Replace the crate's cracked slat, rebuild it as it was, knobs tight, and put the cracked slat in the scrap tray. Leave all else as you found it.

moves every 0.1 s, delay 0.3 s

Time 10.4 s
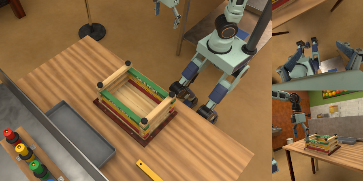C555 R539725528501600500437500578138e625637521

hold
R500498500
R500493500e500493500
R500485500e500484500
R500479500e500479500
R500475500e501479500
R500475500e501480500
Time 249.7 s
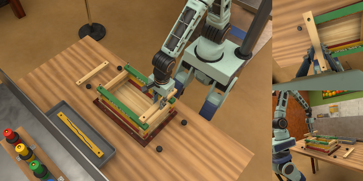C555 R524740402500600501428500570027e569611449

R500501499
R500504499
R500506500
R500506500
R500505500
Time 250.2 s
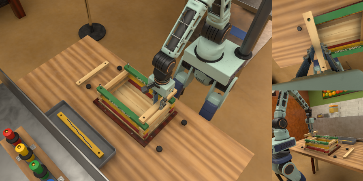C555 R524741401500600501428500570027e569612449

R500505500
R500505500
R500506500
R500506500
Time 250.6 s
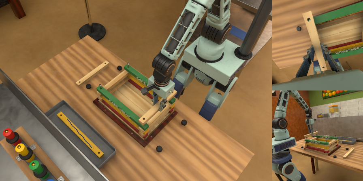C555 R524743401500600501428500570027e568612448

R500505500
hold
hold
R501500501
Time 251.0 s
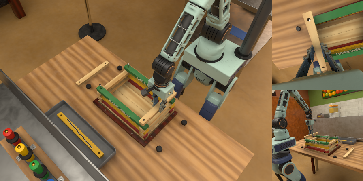C555 R524745401500600501428500570027e567613446

R501498501
R501497500
R500498500
R499502500
R499505500
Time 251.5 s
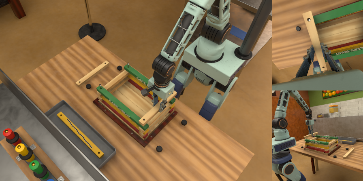C555 R524745402500600501428500570027e568613447

hold
R501501500
hold
hold
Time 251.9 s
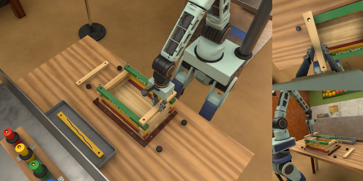C555 R524746402500600501428500570027e567613446

R500506500
R500512500
R500513500
R499508500
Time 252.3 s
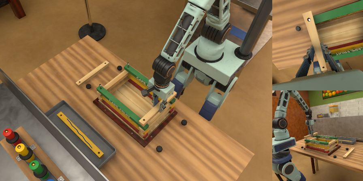C555 R524746402500600501428500570027e567613446

R500504500
hold
hold
R500501500500499500525
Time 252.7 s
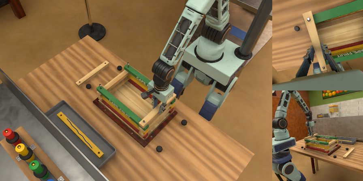C555 R524751402500600501428500570027e565615444

hold
R500501500500500500500
hold
hold
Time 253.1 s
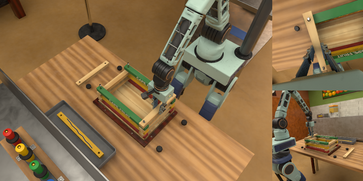C555 R524751402500600501428500569033e565615444

hold
R500498500
R500488500
R499478501
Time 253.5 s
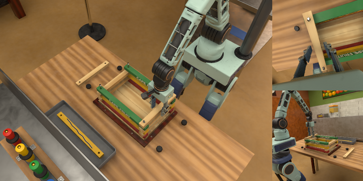C555 R524751402500600501428500569052e565615444

R494476506
R485478513
R472482525
R462486534
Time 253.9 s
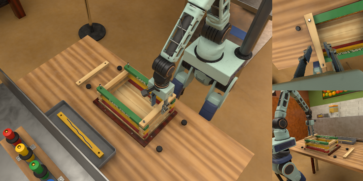C555 R523744403500600500428500569052e568612448

R456489540
R454492541
R453495542
R453498542
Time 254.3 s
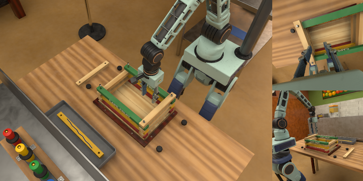C555 R509737416500600500428500569052e565611454

R453500542
R454502541
R454503541
R455505541
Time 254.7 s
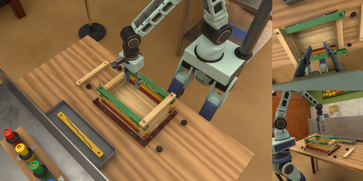C555 R488736434501600500428501569052e556614457

R455508541
R455512540
R454515540
R456518539
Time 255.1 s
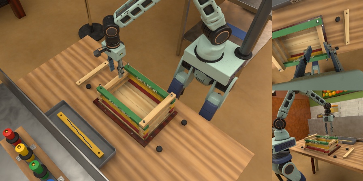C555 R469738452501600500428501569052e542621460

R457523538500500501500e464532512
R459529537e464536513
R462535533e466540514
R467541529
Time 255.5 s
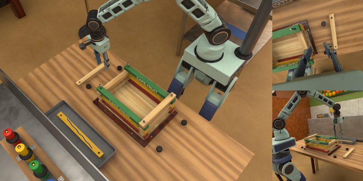C555 R450746469501600500428501569052e526633466

R474547522
R482550515
R490541507
R496528502
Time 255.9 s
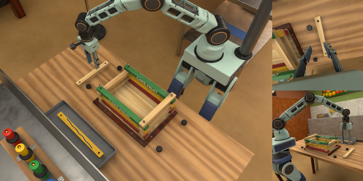C555 R436763482502600500428501569052e512652473

R498513499
R500504499
hold
hold
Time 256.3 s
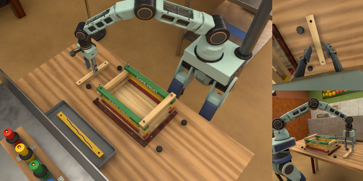C555 R433776484501600500428501569052e508661474

R500508500
R500516501
R500519501
R500516500
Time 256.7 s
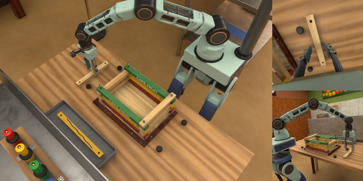C555 R433777484500600500428500569052e508662474

R500510500
hold
R500500500
R501500500500500500460
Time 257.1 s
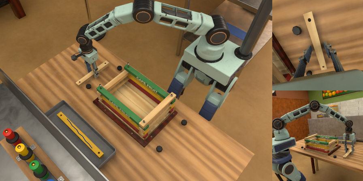C555 R433784484500600500428500569052e506666474

R500500500500500500460
R500500500500500500460
R500500500500500500460
R500500500500500500468
hold
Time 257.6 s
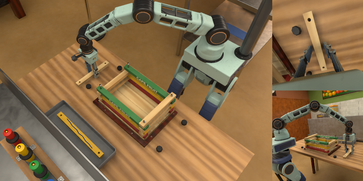C555 R433784484500600500428500569038e506666474

hold
hold
hold
hold
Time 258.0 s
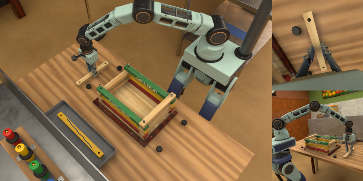C555 R433784484500600500428500569027e506666474

R500488500
R502474499
R507458495
R513450489
R522448481
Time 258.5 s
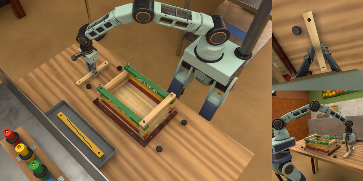C555 R433781484500600500428500569027e507662474

R529451475
R534456471
R537459468
R539463467
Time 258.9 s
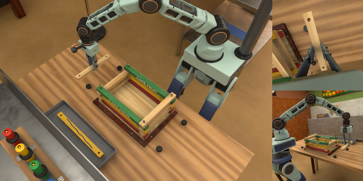C555 R440760479499600500428499569027e518643470

R540467465
R540476466
R538486468
R526499477
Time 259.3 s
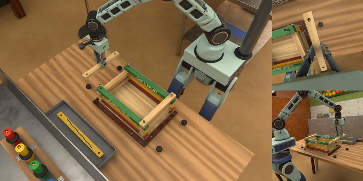C555 R456743465499600500428499569027e534626464

R513508488
R504509496
hold
hold
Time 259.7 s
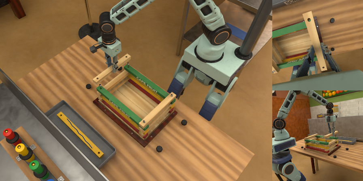C555 R469739453500600501428499569027e543621460

hold
hold
R500501500
R500503500
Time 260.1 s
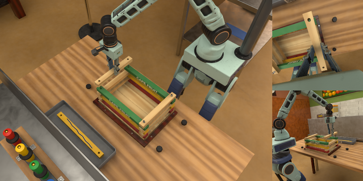C555 R470740453500600500428500569027e542621460

R500505501
R500506501
R501506500
R501506499
R500505499
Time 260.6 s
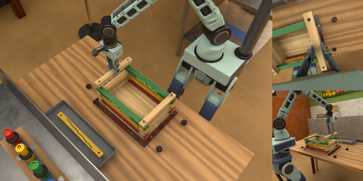C555 R470742453500600500428500569027e541622460

R500505500
R500505500
R500505500
R500503500
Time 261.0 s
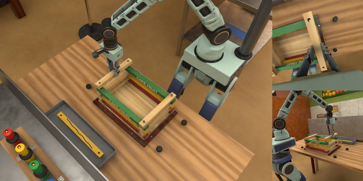C555 R470745453500600500428500569027e540622460

hold
hold
R500506500
R500512500
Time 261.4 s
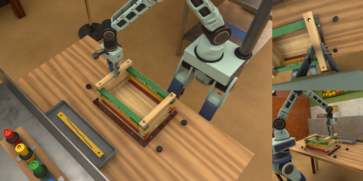C555 R470746453500600500428500569027e540623460

R500512500
R500508500
R500504500
hold
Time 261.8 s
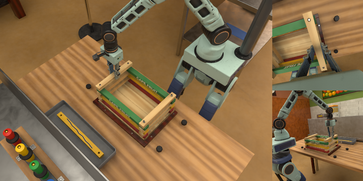C555 R470750453500600500428500569027e538624459

hold
R500501500500500500525
hold
hold
hold
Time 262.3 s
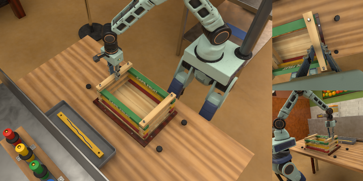C555 R470751453500600500428500569027e537625459

hold
hold
R500494500
R500482500
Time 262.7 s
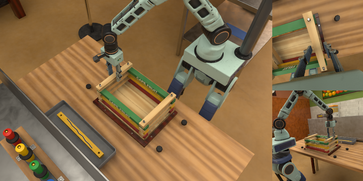C555 R470751453500600500428500569052e537625459

R493474501500503500500
R483472503500509500500
R468481506500517499500
R451494509500525499500
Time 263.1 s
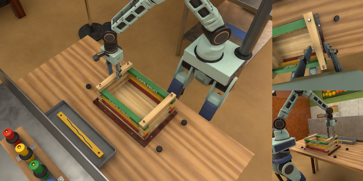C555 R470746453500600500428500570052e540623460

R443510510500528500500
R443524510500528501500
R451535508500525501500
R459546507500522501500
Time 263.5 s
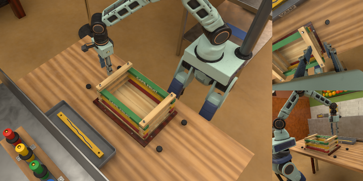C555 R453740456501600500451500587052e529633458

R469553506500516501500
R479555504500510501500
R487550502500506502500
R494537501500503502500
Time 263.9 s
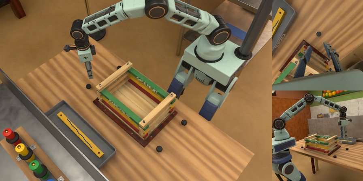C555 R434756459502600500484500599052e512655458

R498522501
hold
R500502500
hold
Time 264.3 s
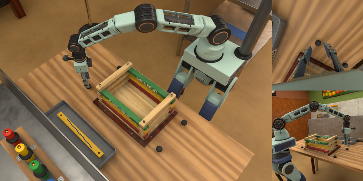C555 R429775460501600501492499600052e507667458

hold
R500508501
R500516501
R500519501
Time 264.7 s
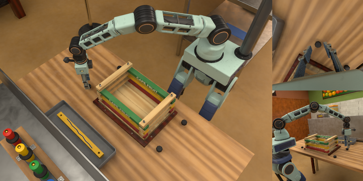C555 R429776460500600501492499600052e507666458

R500516500
R500510500
Re499503497
hold
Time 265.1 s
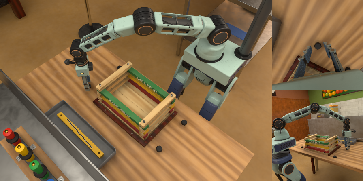C555 R429782460500600501492499600052e506671459

R500500500500499500460
R500500500500499500460
R500500500500500500460
R500500500500500500460
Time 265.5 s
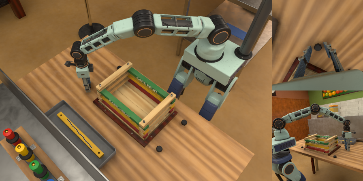C555 R429784460500600501492499600052e506672458

R500500500500500500469
hold
hold
hold
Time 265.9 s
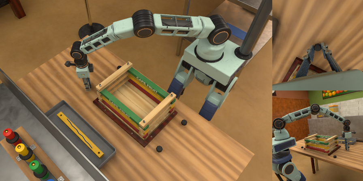C555 R429784460500600501491500600029e506672458

R500489500
R501476500500499500500
R502461499500494500500
R504451496500486500500
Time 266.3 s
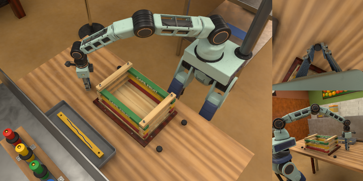C555 R429784460500600501491500600029e506670458

R509447491500472499500
R513449487500459499500
R515457485500452500500
R515465484500449500500
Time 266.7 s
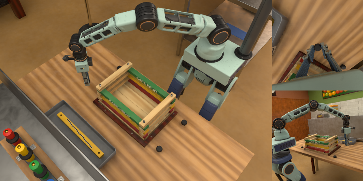C555 R430766459500600500476500597029e511657458

R515471484500448499500
R515476484500448499500
R516480484500449500500
R515482484500449500500
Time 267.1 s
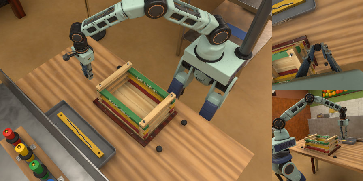C555 R436748452499600500418500557029e519644460

R515485483500449500500
R515488484500449499500
R515491484500448500500
R515494484500449500500
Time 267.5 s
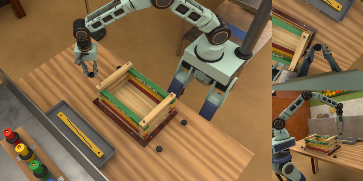C555 R443739445500600500401500483029e524636463

R515500485500452500500
R513505486500457499500
R508510490500470499500
R504513495500483500500
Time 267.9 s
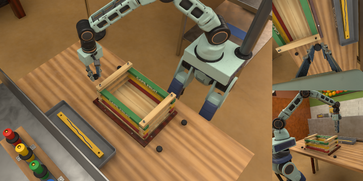C555 R450736438500600500441500420029e527632466

R501509498
hold
R501500500500500500500
hold
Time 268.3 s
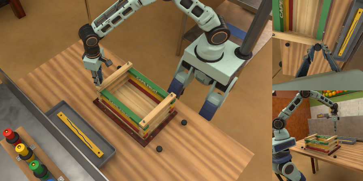C555 R453740435501600500475500403029e526633466

R500499500
hold
hold
hold
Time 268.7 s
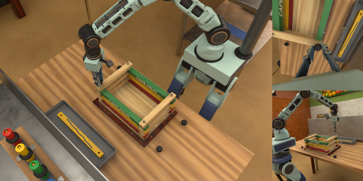C555 R453741435501600500476500403029e526633466

R500502500
R500504500
R500505500
R500506500
R501506500
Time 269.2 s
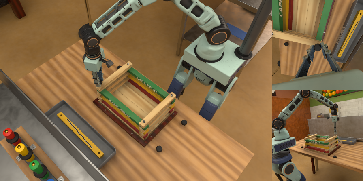C555 R453741435501600500476500403029e526633466

R501506500
R500506500
R500505500
R500502500
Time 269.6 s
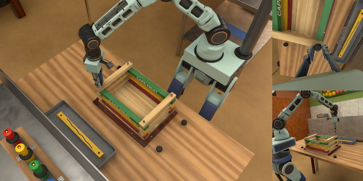C555 R453743435501600500476500403029e525634466

hold
hold
R500501500499523499500e502499491
R500502500499546499500
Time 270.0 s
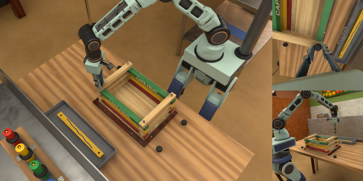C555 R453744435500600500476500403029e525634466

R500502500500556500500
R500502500500557500500
R500502500500557500500
R500502500500557500500
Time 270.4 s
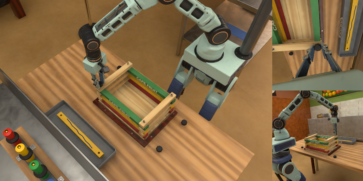C555 R453744435501600500430500429029e526634461

R500502500500557499500
R500502500500557499500
R501502500500557500500
R501502500500556499500
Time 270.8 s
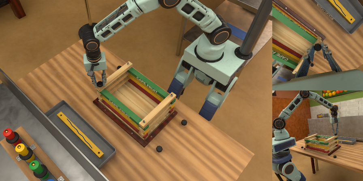C555 R453745435501600500400501506029e528634455

R501502500500556499500
R501502500500557499500
R501502500500557499500
R501502500500557499500
